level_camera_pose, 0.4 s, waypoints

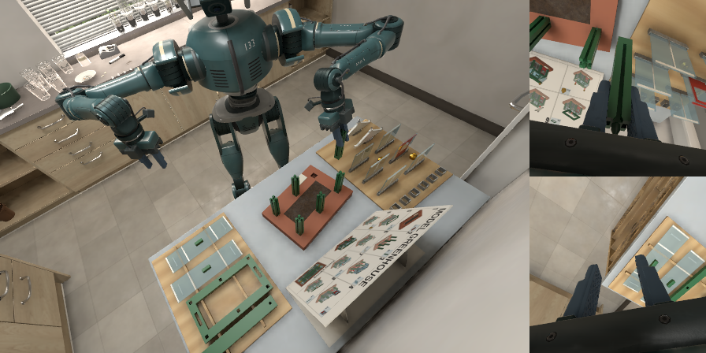R -417 548 471, 1 100 0, 100 -1 -9, 40. L 176 609 557, 26 93 -26, 72 -1 69, 20. Base. Camera 1641, -11 81 58, 99 13 0
R396637368501600500600499491040 L544652389526593474572499569020 B500500500

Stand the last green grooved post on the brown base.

L525664390526593475570499571000
